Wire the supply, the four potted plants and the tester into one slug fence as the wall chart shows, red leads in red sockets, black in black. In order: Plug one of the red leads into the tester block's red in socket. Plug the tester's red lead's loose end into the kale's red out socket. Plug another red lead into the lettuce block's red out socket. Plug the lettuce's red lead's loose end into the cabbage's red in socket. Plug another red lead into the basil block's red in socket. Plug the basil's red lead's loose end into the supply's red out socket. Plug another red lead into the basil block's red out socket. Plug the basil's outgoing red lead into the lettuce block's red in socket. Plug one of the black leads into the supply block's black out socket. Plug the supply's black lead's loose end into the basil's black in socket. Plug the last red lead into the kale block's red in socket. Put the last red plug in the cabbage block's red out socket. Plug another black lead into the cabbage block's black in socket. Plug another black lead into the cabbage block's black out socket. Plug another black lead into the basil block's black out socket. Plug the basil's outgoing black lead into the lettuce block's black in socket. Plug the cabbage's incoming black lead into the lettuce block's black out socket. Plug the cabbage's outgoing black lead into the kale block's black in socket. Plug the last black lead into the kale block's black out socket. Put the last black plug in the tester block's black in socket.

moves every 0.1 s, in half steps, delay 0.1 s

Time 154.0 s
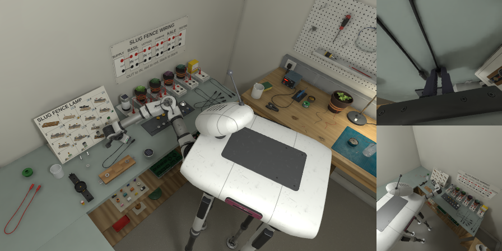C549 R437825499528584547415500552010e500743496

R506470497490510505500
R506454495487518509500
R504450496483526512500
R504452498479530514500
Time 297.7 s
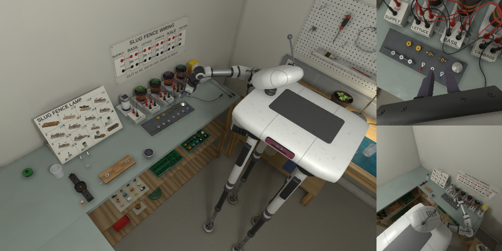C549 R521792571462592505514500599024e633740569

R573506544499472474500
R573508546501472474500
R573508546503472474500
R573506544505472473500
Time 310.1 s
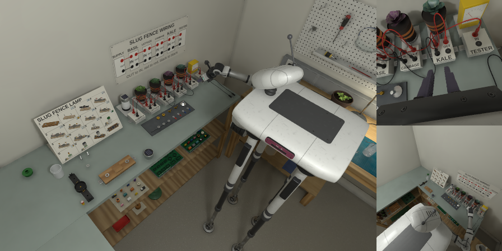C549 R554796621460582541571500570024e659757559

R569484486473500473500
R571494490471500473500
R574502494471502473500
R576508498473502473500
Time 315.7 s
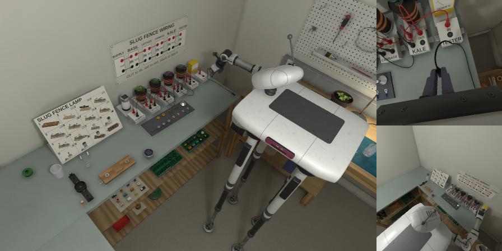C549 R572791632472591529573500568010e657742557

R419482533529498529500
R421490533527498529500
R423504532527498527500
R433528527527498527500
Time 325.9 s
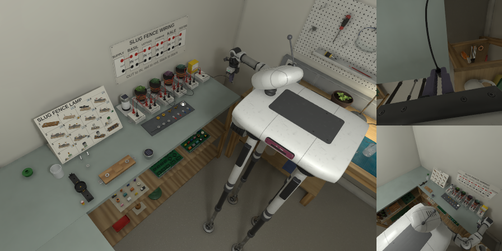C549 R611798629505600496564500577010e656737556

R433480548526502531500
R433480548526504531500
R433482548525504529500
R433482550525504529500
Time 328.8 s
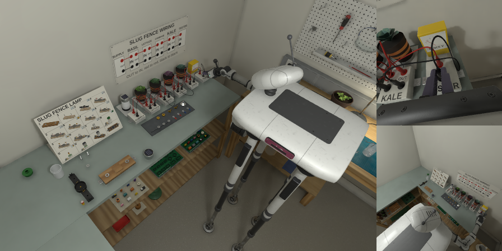C549 R564812663441556558570501571010e657773561

R500514500
R500514500
hold
hold
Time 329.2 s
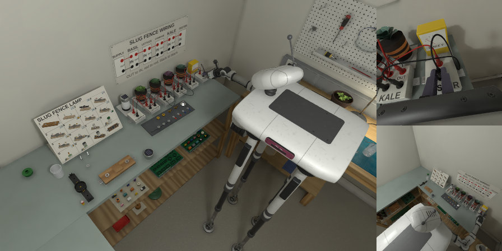C549 R564814663440556558570501571010e657774561

R500516500
R500524500
R500528500
R500530500
hold
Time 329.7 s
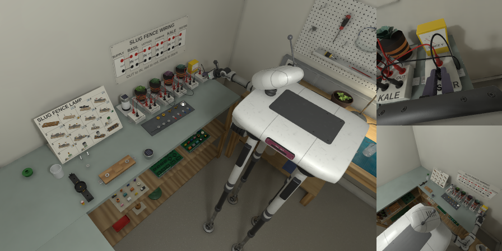C549 R564814663440555558570500572010e657775561

hold
R498512500
R498502500
R500498500
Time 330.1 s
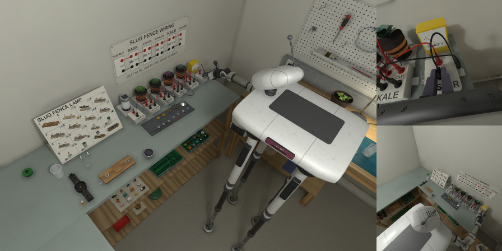C549 R564815663440555558570500571010e657775561

R500496500
hold
hold
R500496500500500500514
hold
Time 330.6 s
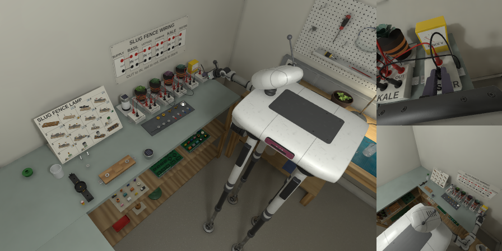C549 R564815663441557557570501571010e657774561

hold
hold
hold
hold
R506496495500500500516
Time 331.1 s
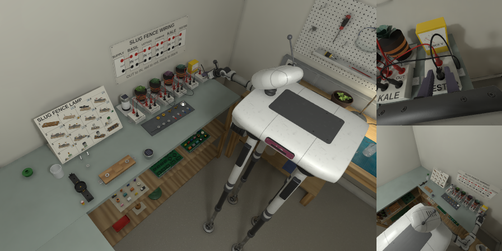C549 R564815663441556558570501571024e657774561

R513488489
R527474475
R544458459
R555446448
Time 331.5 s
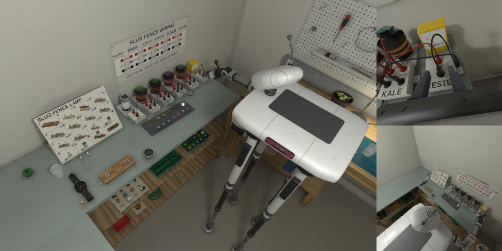C549 R567812661441556558570500571040e660772559

R556436446
R554432446
R554430446
R555428448
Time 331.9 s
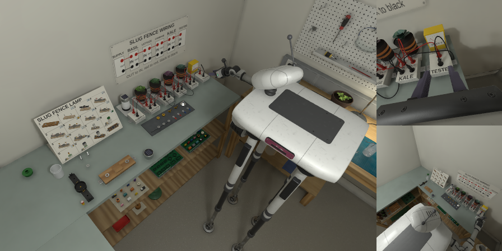C549 R578799650441556558570500571040e672766548

R551428450
R542442459
R529460471
R516476484
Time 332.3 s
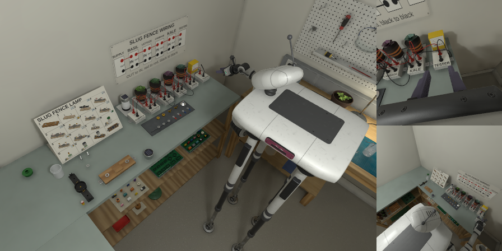C549 R589785639441556558570500571040e681760536

hold
R500498500500500500500
hold
R500500500
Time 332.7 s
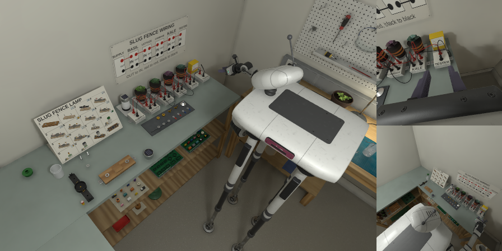C549 R591782637441556558570501571040e682759534

hold
hold
hold
hold
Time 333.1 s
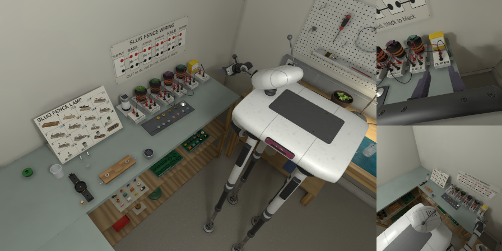C549 R591782637441556558570500571040e682759534

hold
hold
hold
hold
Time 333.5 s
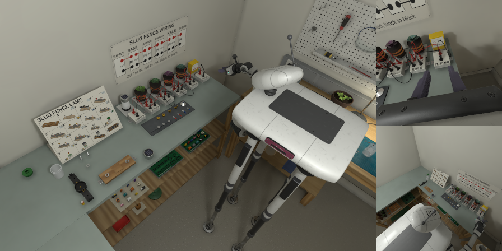C549 R591782637441556558570500571040e682759534

done
